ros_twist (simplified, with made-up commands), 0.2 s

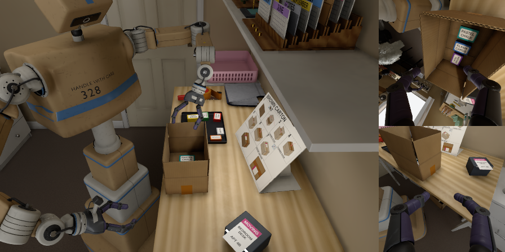R 415 -248 168, 30 81 -50, 94 -35 0, 50, tips 0 -33 146, 0 33 146. L 351 177 253, -11 -52 -85, 62 63 -47, 90, tips 0 54 146, 0 -53 147. Base. Camera 854 -513 872, -46 66 -60, 83 56 -2

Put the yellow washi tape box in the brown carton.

right_twist: {linear: {x: 0.000, y: 0.000, z: 0.000}, angular: {x: 0.00, y: 0.00, z: 0.00}}
right_gripper: {position: 0.049}
right_thumb: {thumb_x: 0.000, thumb_y: 0.000, thumb_z: 0.000}
right_index: {index_x: 0.000, index_y: 0.000, index_z: 0.000}
left_twist: {linear: {x: -0.124, y: 0.175, z: 0.054}, angular: {x: -0.67, y: 0.46, z: 1.04}}
left_gripper: {position: 0.090}
left_thumb: {thumb_x: 0.000, thumb_y: 0.000, thumb_z: 0.000}
left_index: {index_x: 0.000, index_y: 0.000, index_z: 0.000}
cmd_vel: {linear: {x: 0.000, y: 0.000}, angular: {z: 0.00}}
